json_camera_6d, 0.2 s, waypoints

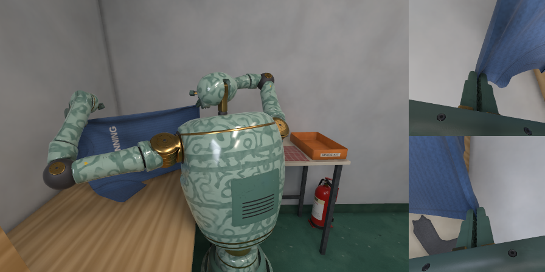R -38 -186 1152, -39 25 89, -27 -95 15, 3. L -593 -65 876, -67 31 68, 27 95 -16, 4. Base. Camera 1357, -4 -95 -31
{"right": {"position": [-0.038, -0.186, 1.152], "rotation": [-0.881, 0.184, -0.435, -0.272, -0.951, 0.150], "gripper": 0.003}, "left": {"position": [-0.593, -0.065, 0.876], "rotation": [0.691, -0.081, 0.718, 0.275, 0.949, -0.157], "gripper": 0.004}, "base": [0.000, 0.000, 0.000]}

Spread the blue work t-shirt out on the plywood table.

{"right": {"position": [-0.038, -0.186, 1.152], "rotation": [-0.882, 0.184, -0.434, -0.272, -0.951, 0.148], "gripper": 0.000}, "left": {"position": [-0.593, -0.065, 0.876], "rotation": [0.690, -0.081, 0.719, 0.274, 0.949, -0.156], "gripper": 0.005}, "base": [0.000, 0.000, 0.000]}
